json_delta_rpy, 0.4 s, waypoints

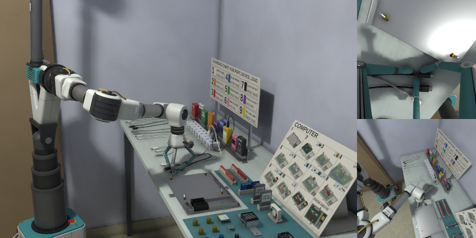R 398 -558 -21, 0 0 -100, -93 37 0, 23, tips 0 -17 167, 16 9 167, -16 9 167. Base. Camera -619 -1906 796, 57 76 -31, 80 -60 1

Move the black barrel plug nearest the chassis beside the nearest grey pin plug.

{"arm": {"position": {"x": -0.6, "y": 0.2, "z": -0.7}, "rotation": {"roll": 0.0, "pitch": 0.1, "yaw": 0.0}, "grip": 0.10, "thumb": {"thumb_x": 0.0, "thumb_y": 4.1, "thumb_z": -0.1}, "index": {"index_x": -4.0, "index_y": -2.0, "index_z": 0.0}, "middle": {"middle_x": 4.0, "middle_y": -2.0, "middle_z": 0.0}}}
